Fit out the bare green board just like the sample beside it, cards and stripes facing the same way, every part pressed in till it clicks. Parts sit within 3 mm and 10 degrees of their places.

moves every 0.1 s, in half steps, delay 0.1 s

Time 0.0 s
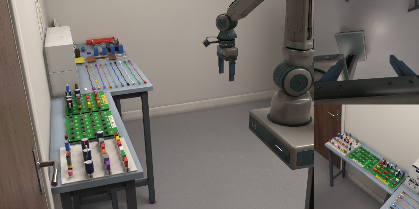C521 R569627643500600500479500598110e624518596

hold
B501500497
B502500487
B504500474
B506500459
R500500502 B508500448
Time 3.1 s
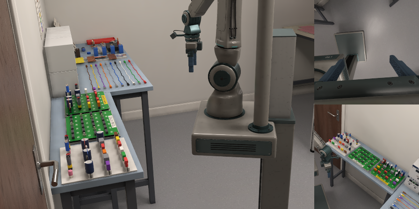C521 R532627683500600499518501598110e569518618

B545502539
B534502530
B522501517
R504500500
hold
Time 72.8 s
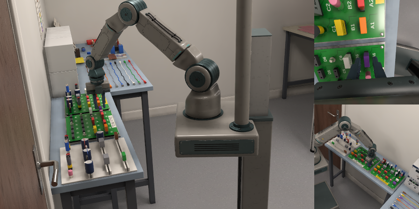C521 R423670685500600500597500525028e476551646

R495428424
R496442401
R495462391
R495476384
R493486381
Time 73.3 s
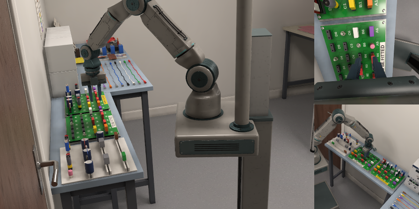C521 R422654665500600500597500525028e483540632

R493492381
R491498381
R491500381
R493500381
R494500382
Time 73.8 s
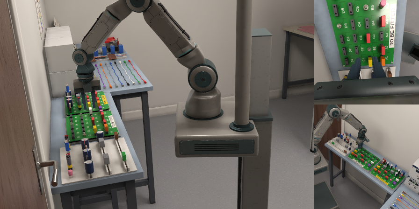C521 R420652634500600500597500525028e485536618

R494500382
R493500381
R493500381
R493500381
R493500381
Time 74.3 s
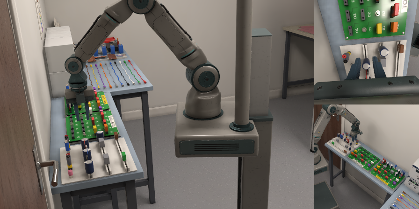C521 R419652603500600501597500525028e486536604

R493500381
R493502381
R493508381498498501500
R494516382
R493528385e480536450
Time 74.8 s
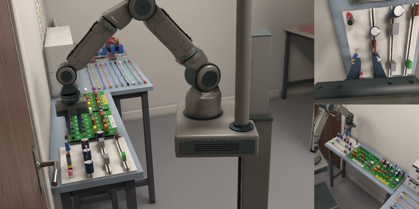C521 R417653572500600500597500525028e485540590

R494542393
R494558407
R496562432
R498560461
R498542486
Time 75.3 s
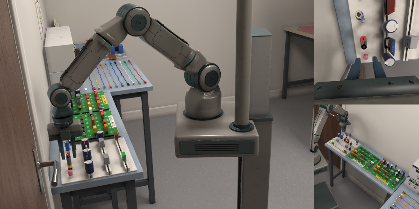C521 R416664547500600501597500526028e479551576

R499522498
hold
R501500502
hold
hold
R500518500
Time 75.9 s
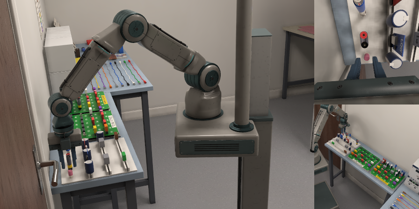C521 R416670545500600500597500526028e477554574

R502536499
R502542499
R500532500
R500516500
hold
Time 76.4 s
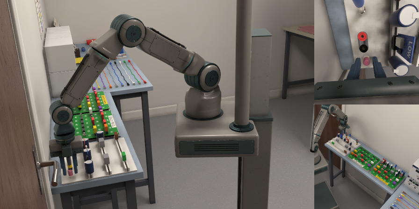C521 R416677545500600500597500526028e474558573

R500500500
hold
R500500500500500500472
hold
hold
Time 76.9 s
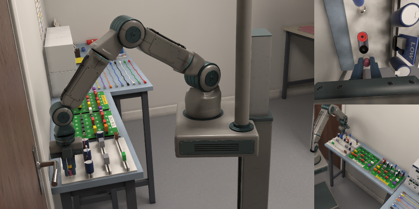C521 R416678545500600500597500526014e474559572

hold
R501496502
R501480502
R499458503
R500430509
R502414519
R504416549
